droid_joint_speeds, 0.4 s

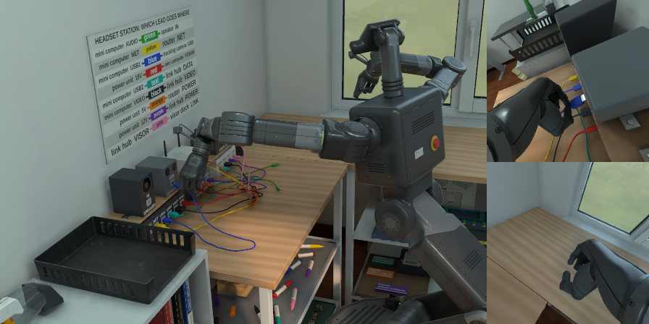R joints 128 82 -91 141 -110 102 -62, 398 -336 266, 35 21 -91, 52 -85 0, 6, tips 18 32 107, 18 63 107, 7 44 74, -10 40 66, -21 39 59. L joints 117 48 -124 84 -104 93 -24, 558 437 105, 28 6 -96, 44 -89 7, 0, tips 16 -39 107, 19 -52 109, 7 -45 62, -10 -44 55, -22 -43 50. Torso joints 192. Base. Camera -786 1531 907, 65 -66 -38, -73 -68 -6

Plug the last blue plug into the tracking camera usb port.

[0.00, 0.00, 0.00, 0.00, 0.00, 0.00, 0.00, 0.94, 0.000, 0.000, 0.000, 0.000, 0.000, 0.000, 0.000, 0.000, 0.000, 0.000, 0.000, 0.000, 0.000, 0.000, 0.000, 0.01, -0.01, 0.00, -0.01, 0.00, 0.01, -0.01, 0.99, 0.000, 0.000, 0.000, 0.000, 0.000, 0.000, 0.000, 0.000, 0.000, 0.000, 0.000, 0.000, 0.000, 0.000, 0.000, 0.000, 0.000, 0.000, 0.000]
